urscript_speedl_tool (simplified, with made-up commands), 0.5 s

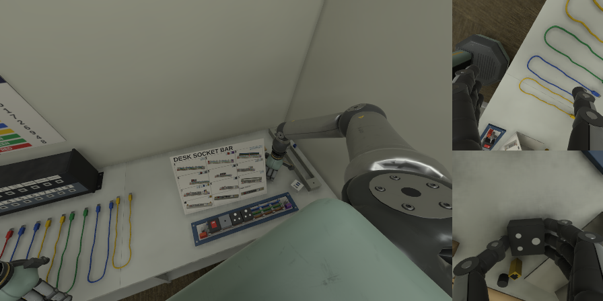R 246 811 523, 0 100 0, -53 -1 -85, 45, tips 0 -32 145, 23 30 147, 0 30 146, -23 30 147. L -504 628 32, 1 100 0, -71 1 70, 126, tips 0 76 145, 23 -74 147, 0 -74 147, -23 -74 147. Base. Head -30 50. Camera 839, 0 77 64, 100 0 0

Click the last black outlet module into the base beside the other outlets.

right: speedl(in_tool([0.004, -0.018, -0.059, 0.01, -0.01, 0.12]), a=5)
right: rq_move(197)
right: set_thumb([0.000, 0.017, -0.008])
right: set_index([0.000, -0.013, -0.005])
right: set_middle([0.000, -0.010, -0.002])
right: set_ring([0.000, -0.013, -0.003])
left: speedl(in_tool([0.000, 0.000, 0.000, 0.00, 0.00, 0.00]), a=5)
left: rq_move(0)
left: set_thumb([0.000, 0.000, 0.000])
left: set_index([0.000, 0.000, 0.000])
left: set_middle([0.000, 0.000, 0.000])
left: set_ring([0.000, 0.000, 0.000])
set_base([0.000, 0.000, 0.000])
set_head([0.00, 0.00])
